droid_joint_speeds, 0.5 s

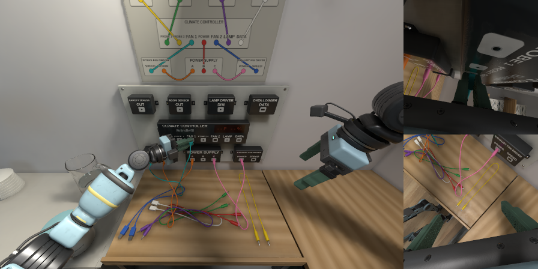R joints 106 68 -61 123 100 -90 3, 426 -271 306, 22 29 -93, 80 -60 1, 110. L joints 62 25 -37 90 91 -28 46, 640 51 235, 56 -83 -2, 3 -1 100, 10. Torso joints 447. Base. Head 0 34. Camera 176 1 580, 83 0 -55, 0 -100 0

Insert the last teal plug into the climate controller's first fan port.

[0.00, 0.01, 0.00, 0.02, 0.00, 0.00, 0.01, 0.00, -0.03, 0.04, -0.01, 0.08, -0.06, 0.02, 0.07, 0.79, 0.000, 0.000, 0.000, 0.000, 0.00, 0.00]
